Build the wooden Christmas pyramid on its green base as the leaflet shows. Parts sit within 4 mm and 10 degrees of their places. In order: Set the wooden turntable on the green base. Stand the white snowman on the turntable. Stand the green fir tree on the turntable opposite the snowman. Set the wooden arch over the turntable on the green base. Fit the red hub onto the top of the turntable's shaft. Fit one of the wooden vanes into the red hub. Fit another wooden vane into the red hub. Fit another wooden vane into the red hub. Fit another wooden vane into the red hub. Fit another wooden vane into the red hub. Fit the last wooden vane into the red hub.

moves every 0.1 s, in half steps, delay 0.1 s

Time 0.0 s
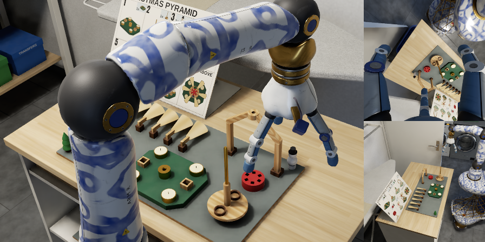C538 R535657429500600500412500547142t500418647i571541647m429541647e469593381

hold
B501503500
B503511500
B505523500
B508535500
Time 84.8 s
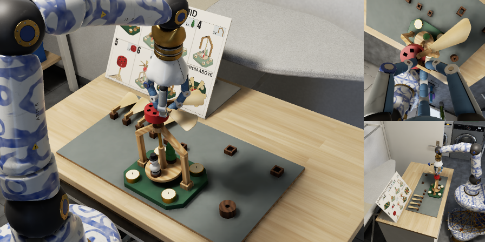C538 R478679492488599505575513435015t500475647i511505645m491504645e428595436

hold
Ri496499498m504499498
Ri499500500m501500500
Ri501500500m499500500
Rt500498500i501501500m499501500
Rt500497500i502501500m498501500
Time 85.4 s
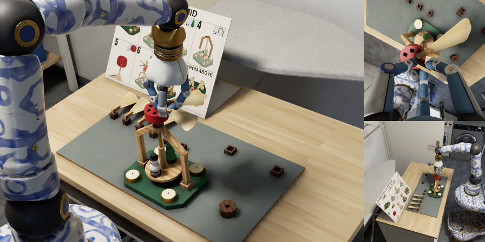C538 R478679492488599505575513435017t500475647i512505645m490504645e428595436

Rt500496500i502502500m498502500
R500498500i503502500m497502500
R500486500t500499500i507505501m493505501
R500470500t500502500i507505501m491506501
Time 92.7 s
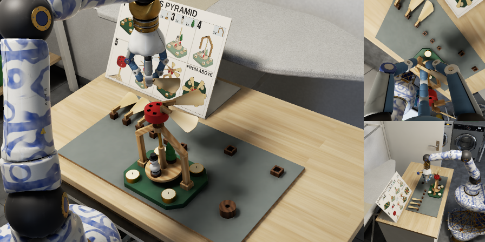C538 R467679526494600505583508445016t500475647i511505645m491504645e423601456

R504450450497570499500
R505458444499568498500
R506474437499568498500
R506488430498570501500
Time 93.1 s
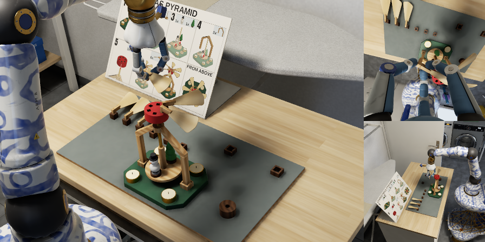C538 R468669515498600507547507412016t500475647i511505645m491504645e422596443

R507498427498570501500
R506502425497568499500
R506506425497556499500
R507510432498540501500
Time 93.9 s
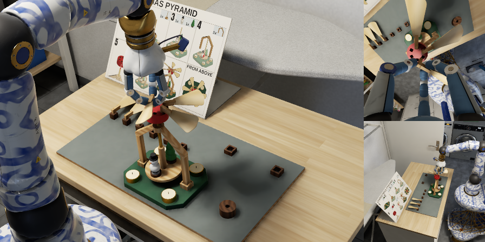C538 R470672490502600506485507401016t500475647i511505645m491504645e428593418

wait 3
R500500500
hold
hold
R502504499502502503500
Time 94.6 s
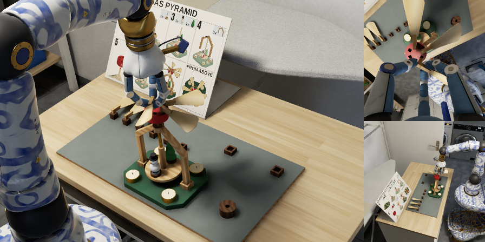C538 R470672490502600506485506401016t500475647i511505645m491504645e428593418

R503508496505502504500
R504512495507502505500
R504512495507502505500
R499514498
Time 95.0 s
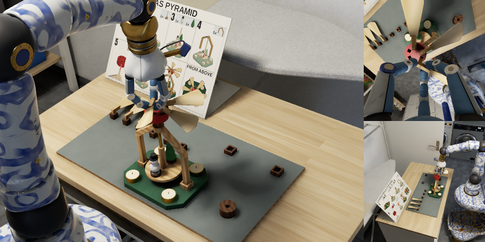C538 R471674489499600510483509402016t500475647i511505645m491504645e429593417

R495514498
R497514499500496500500
R502514499500494500500
R503516501500492500500
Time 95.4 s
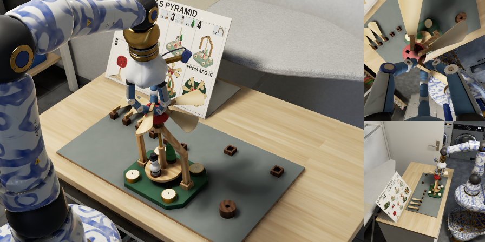C538 R470677489498599511484510402016t500475647i511505645m491504645e429593417

R503516501500492500500
hold
R502502499
hold
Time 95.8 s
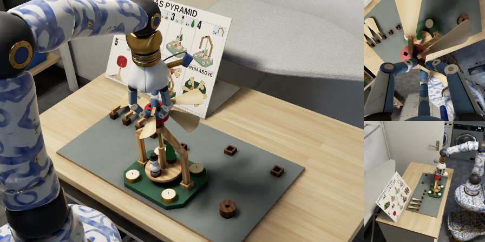C538 R471679489497599510488510401016t500475647i511505645m491504645e428593419

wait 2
Ri496499498m504499498
Ri499500499m501500499
Rt500499500i501500500m499500500
Rt500498500i501501500m499501500
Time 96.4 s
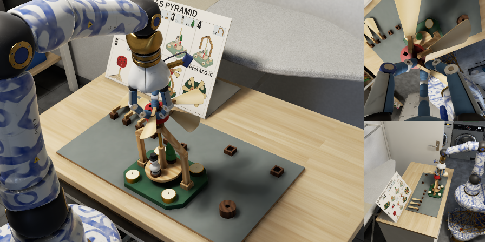C538 R471679489497599510488510401017t500475647i512505645m490504645e428593419

Rt500497500i502501500m498501500
R500498500t500497500i502502500m498502500
R500486500t500497500i503502500m497502500
R500472500t500499500i506504501m494504501
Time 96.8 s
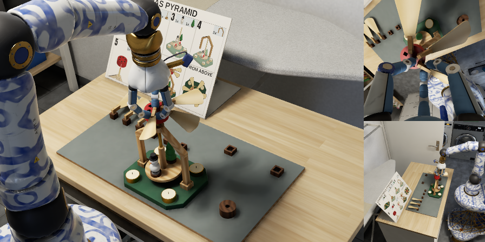C538 R471678489497599510489510401022t500471647i514506645m488505645e428593418

R499460503t500502500i507505501m492506501
R497462511500496500500t500504500i506505501m493506501
R491480537500484500500t500504500m495504501
R485500563500470500500
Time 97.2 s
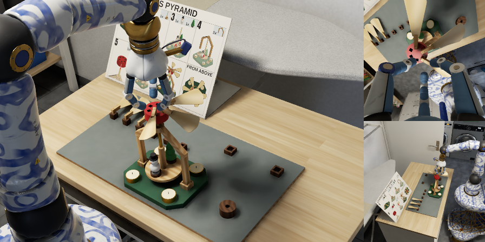C538 R470671492497599511493510401032t500474647i521512646m480511646e428593420

R481510577500452500500i501501500m498501501
R481512577502438499500
R482514574502432499500e472518594
R481520573502430499500
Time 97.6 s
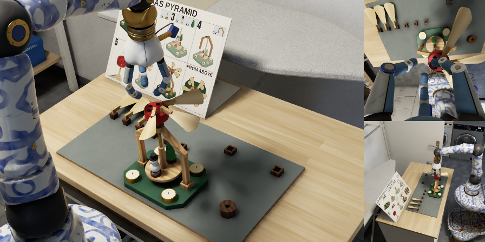C538 R466674508494599508533510406034t500475647i521512646m479512647e422595439

R482526570503430501500
R484530566503430501500
R486536565503430501500
R485542563503428501500
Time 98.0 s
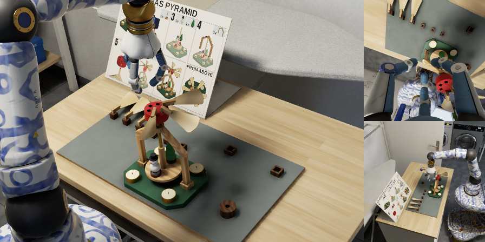C538 R462680522490599504575510434034t500475647i521512646m479512647e421601456

R485548559503428501500
R486550553502430499500
R487554551502430499500
R488556548503430501500
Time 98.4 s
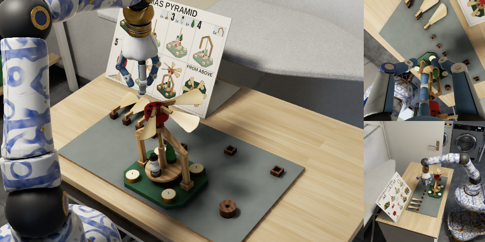C538 R459691534490599499597510480034t500475647i521512646m479512647e423608468

R487558546503430501500
R488560544503430501500
R490562543503430501500
R490566540503430501500
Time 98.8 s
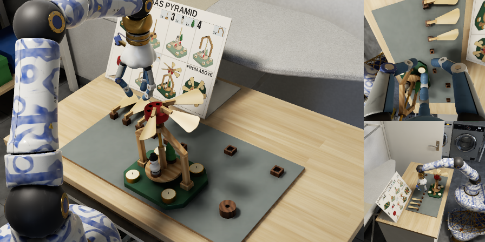C538 R456703543490599495595511530034t500475647i521512646m479512647e426617478

R491568537501430502500e508548543
R492568534501432502500
R492570530503444501500
R495570524503458501500
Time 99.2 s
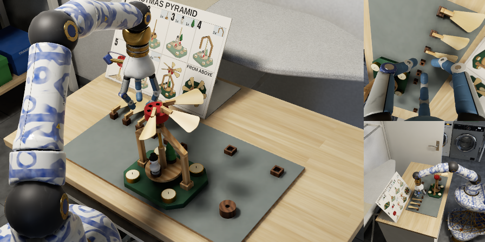C538 R455718551493599492571511570034t500475647i521512646m479512647e428627486

R496554514500476500500
R499536507500490500500
R499516503
hold
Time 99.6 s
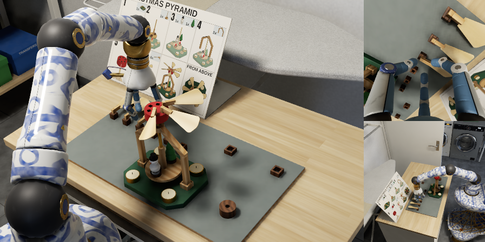C538 R454726553493599491562511577034t500475647i521512646m479512647e429632490

hold
hold
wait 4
R498514497502500499500
R498526497503502501500
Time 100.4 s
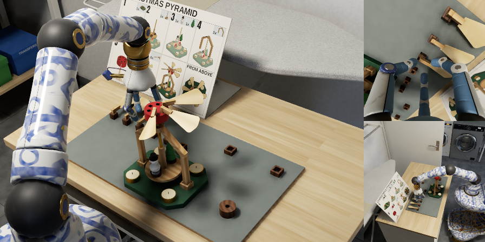C538 R454727553494599491562511577034t500475647i521512646m479512647e429632490

R498530497
R499524498
R500514500
hold
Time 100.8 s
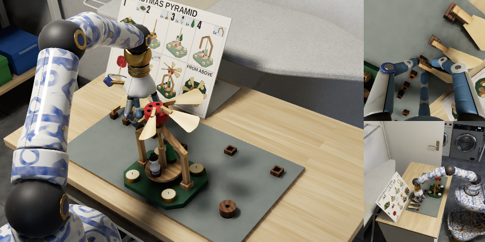C538 R454732552493599492563511577034t500475647i521512646m479512647e429633491

hold
hold
Ri496498501m504498501
Ri495497500m505497499
Rm506497499
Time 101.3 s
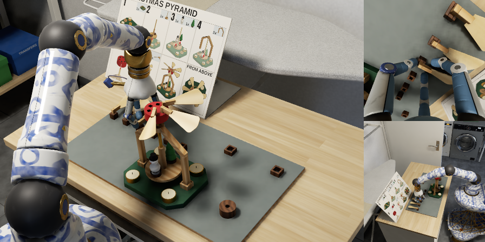C538 R454733552493599492563510577030t500475647i519511647m481511647e429633491

Ri494496498m507496498
Ri494496498m506497498
Ri494496498m506497498
Ri494497498m506497498
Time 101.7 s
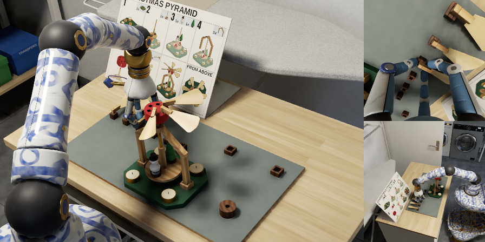C538 R454733552493599492563510577020t500475647i513507645m488507645e429633491

Ri494497498m505497498
R500500500i494497498m505497498
Rm505497498
Rm506497498
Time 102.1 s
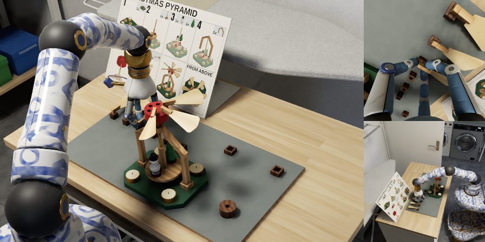C538 R454733552493599492563510577016t500475647i511505645m490505645e429633491

hold
Rm505498498
R500500500
R501496502i494499498
R501484502
R501470502
R502456499500498500500
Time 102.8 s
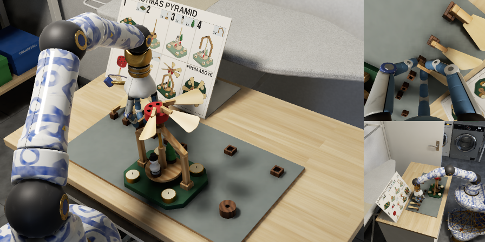C538 R454731553493599492563511577015t500475647i510504645m490504645e429632490

R503444496500494500500
R502430487500476500500
R502418478500458500500
R503422473500442500500
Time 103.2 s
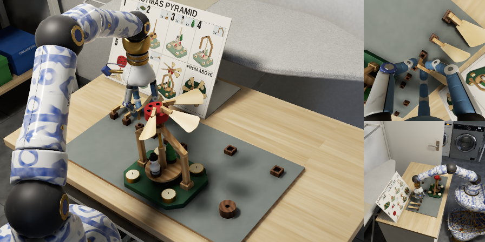C538 R454718551494600492554510584015t500475647i510504645m490504645e429625485

R505430472500434500500
R506436469500430500500
R506436467500430500500
R505438463500428500500
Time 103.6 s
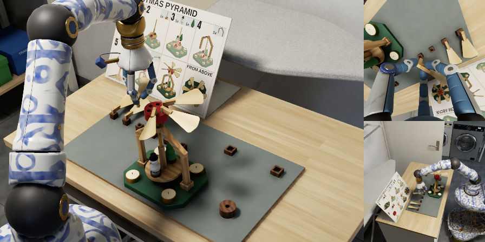C538 R456703545499600491509509599015t500475647i510504645m490504645e430616476

R505440463500428500500e493462456
R505442460498430501500
R506444458497430499500
R507446455500430500500
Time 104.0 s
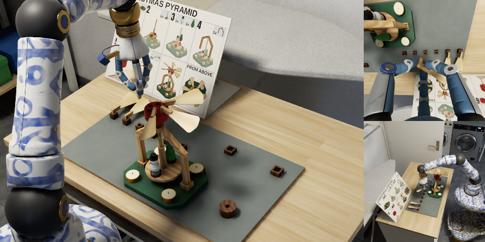C538 R457691537503600492460509591015t500475647i510504645m490504645e429607466

R508448452500430500500
R508450449498430501500
R509454447498430501500
R509460442498430501500
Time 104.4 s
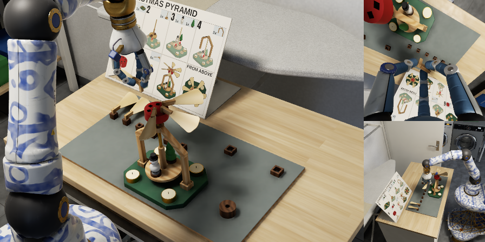C538 R459680527507600495420509560015t500475647i510504645m490504645e429600453

R510464440498430501500
R510470437498430501500
R511476434499428503500
R512482431499430503500
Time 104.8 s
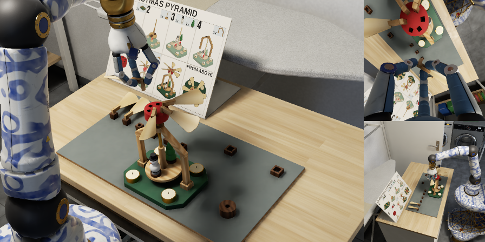C538 R461673514508600499401508513015t500475647i510504645m490504645e427595438

R513488429498434501500
R512488431500446500500
R511490434500460500500
R507500455498478501500
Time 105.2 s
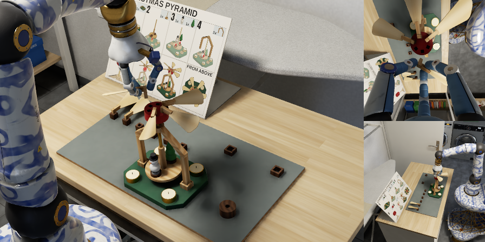C538 R463671500508600503405508470015t500475647i510504645m490504645e423593424

R503508477
R502508495497498499500
R502504499
hold
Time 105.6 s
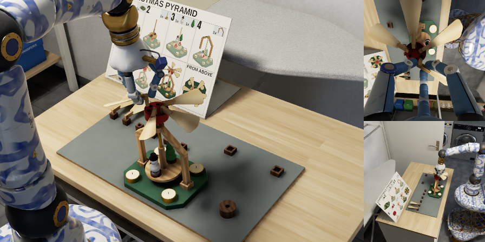C538 R464672495507600503407508464015t500475647i510504645m490504645e423593422

hold
hold
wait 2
R501502497501500497500
R500506496502498495500
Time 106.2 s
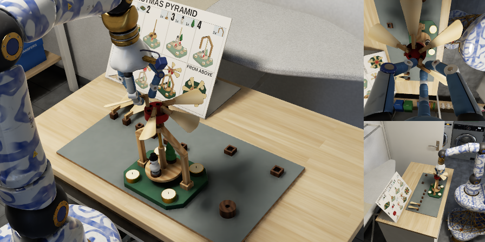C538 R464672495508600502407508464015t500475647i510504645m490504645e423593422

R500510496502496492500
R499512498502496492500
R497514499
R497514502
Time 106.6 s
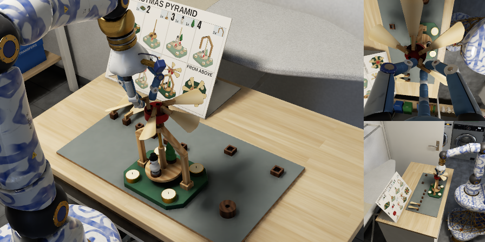C538 R464674494513599504408513462015t500475647i510504645m490504645e422593421

R499516503
R500516500
R502518499
R499516498
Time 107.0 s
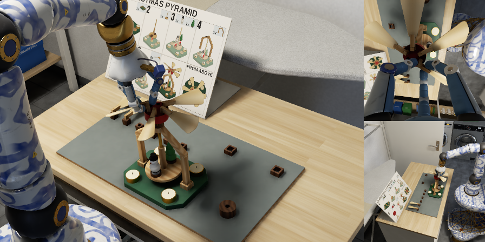C538 R464678495513599504409513462015t500475647i510504645m490504645e422593422

R500510500
hold
hold
Ri496500498m504499498
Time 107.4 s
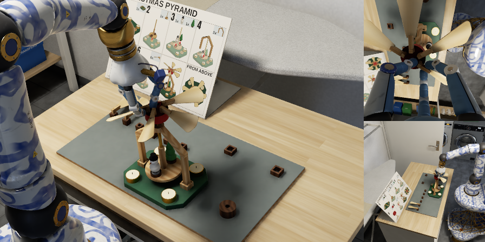C538 R464679494513599504409513462015t500475647i510504645m490504645e423593422

Ri499500499m501500499
Rt500499500i501500500m499500500
Rt500498500i501501500m499501500
Rt500497500i501501500m498501500
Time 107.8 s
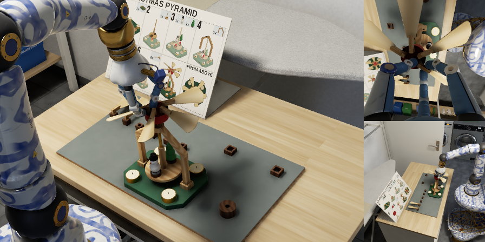C538 R464679495513599504409513462017t500475647i511505645m489504645e423593422

R500498500t500497500i502502500m498502500
R500486500t500497500i503502500m497502500
R500472500t500499500i504503500m496503500
R498462505t500502500i508505501m492505501
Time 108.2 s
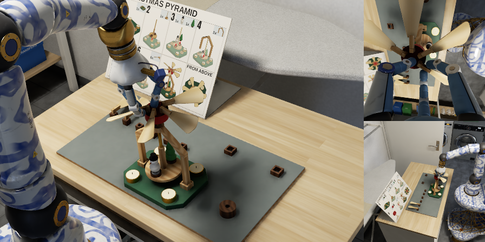C538 R464677495513599504409513462023t500471647i514506645m487506645e422593421

R494462517500504500500t500504500i507505501m493506502
R487478546500520500500m494505502
R479496574500536500500i503503501
R476506584500554500500
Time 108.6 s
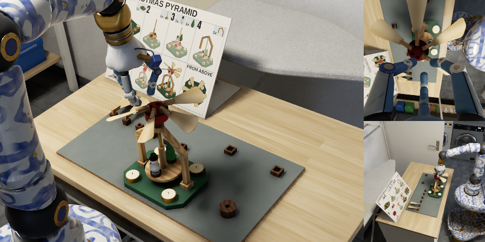C538 R462671501513599503405514471032t500475647i521511646m480511646e424593428

R476508580500564500500
R477510577501570502500
R479516576503572501500
R479524574502572499500
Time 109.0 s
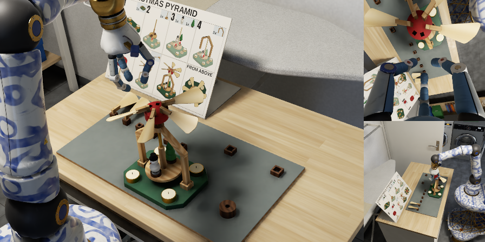C538 R457673518512599497402513516034t500475647i522512647m479512647e428597445

R479528569502572499500
R482536565503572501500
R482544563503572501500
R484550557502572499500e494538570
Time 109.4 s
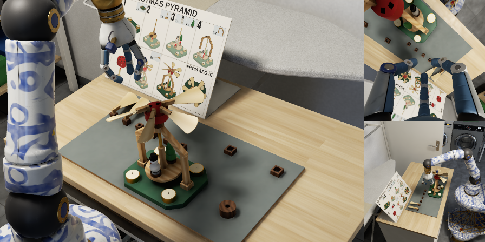C538 R453680532509599491423513563034t500475647i522512647m479512647e429604461

R485552554502572499500e491540565
R485556552504572500500
R486558549504570500500
R487560546502570499500
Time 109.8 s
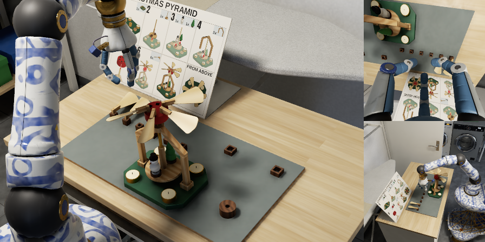C538 R449691543504599489464512593034t500475647i522512647m479512647e428613474

R488562544502572499500
R489564543502572499500
R489566541503572501500
R489568538503572501500
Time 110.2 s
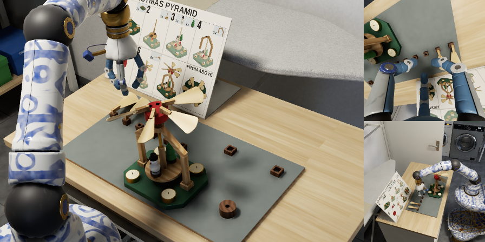C538 R446704552498599488515512598034t500475647i522512647m479512647e427624484

R492570534503568498500
R492572530502556499500
R491572525502542499500
R495556516502524499500
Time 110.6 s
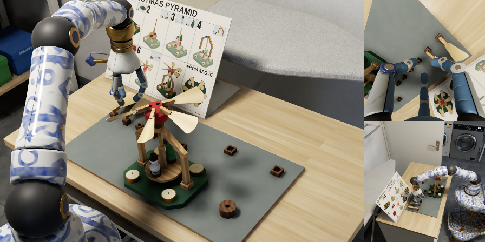C538 R444720559494599490556512582034t500475647i522512647m479512647e427634491

R498536505502510499500
R501516502
R500506500
hold
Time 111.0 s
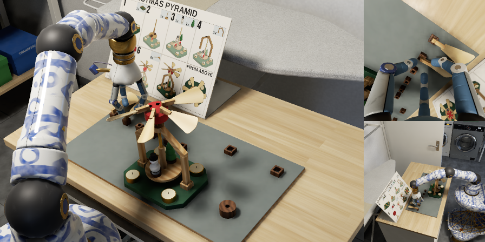C538 R444726561494599491562511577034t500475647i522512647m479512647e427636493

hold
hold
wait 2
R500514500500502500500
R497526499501504502500
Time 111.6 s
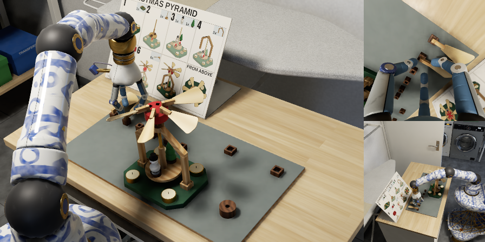C538 R444727561494599492562511578034t500475647i522512647m479512647e427636493

R497530499
R500524500
R502514499
hold
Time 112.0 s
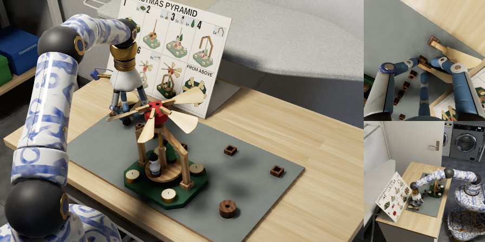C538 R443732561493599492563511577034t500475647i522512647m479512647e427638494

hold
R500500500
Ri496498501m504498501
Ri495497500m505497500
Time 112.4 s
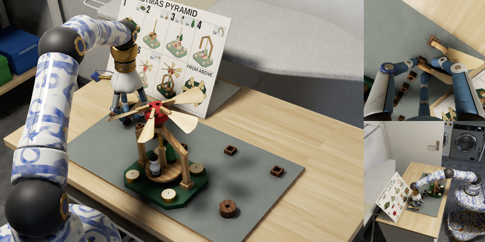C538 R443733561493599492563511577033t500475647i521512647m479512647e427638494

Ri494497499m506497499
Ri493496498m507496498
Ri493496498m507496498
Ri494496498m506497498
